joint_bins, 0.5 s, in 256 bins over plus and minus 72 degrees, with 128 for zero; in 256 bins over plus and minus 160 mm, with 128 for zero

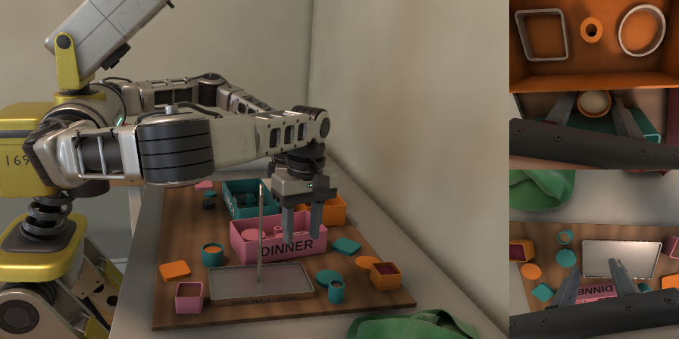R joints 111 50 -109 98 -77 85 120, 460 -247 925, 0 0 -100, -96 -26 0, 45. L joints 93 25 -106 80 -85 76 38, 510 120 823, 0 0 -100, -26 -97 0, 56. Torso joints 334. Base. Camera 260 -951 1310, 15 93 -34, 99 -15 2

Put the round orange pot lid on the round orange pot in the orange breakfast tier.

127 120 132 118 127 132 97 105 139 141 133 133 134 141 109 130 128 128 128 128
